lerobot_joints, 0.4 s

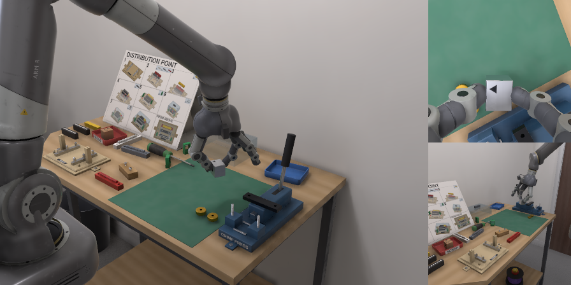R joints -9 9 -23 118 5 54 -14, 538 -54 133, 19 14 -97, 89 -45 11, 24, tips 0 -26 176, 30 96 176, 0 22 178, -30 96 176. Torso joints 663. Camera -176 -710 637, 66 62 -42, 68 -73 0
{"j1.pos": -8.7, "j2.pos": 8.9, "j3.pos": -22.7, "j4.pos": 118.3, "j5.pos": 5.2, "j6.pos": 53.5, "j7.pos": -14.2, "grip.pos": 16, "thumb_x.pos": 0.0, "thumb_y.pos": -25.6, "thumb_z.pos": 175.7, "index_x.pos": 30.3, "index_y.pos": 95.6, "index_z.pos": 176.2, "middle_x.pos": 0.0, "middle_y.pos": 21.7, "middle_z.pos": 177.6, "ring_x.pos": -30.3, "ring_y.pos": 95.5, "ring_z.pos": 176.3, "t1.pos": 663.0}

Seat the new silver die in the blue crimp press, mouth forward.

{"j1.pos": 3.7, "j2.pos": 10.7, "j3.pos": -23.8, "j4.pos": 116.2, "j5.pos": 4.5, "j6.pos": 64.4, "j7.pos": -53.9, "grip.pos": 6, "thumb_x.pos": 0.0, "thumb_y.pos": -9.9, "thumb_z.pos": 170.4, "index_x.pos": 30.3, "index_y.pos": 95.3, "index_z.pos": 176.4, "middle_x.pos": 0.0, "middle_y.pos": -2.0, "middle_z.pos": 168.3, "ring_x.pos": -30.3, "ring_y.pos": 95.1, "ring_z.pos": 176.5, "t1.pos": 663.0}
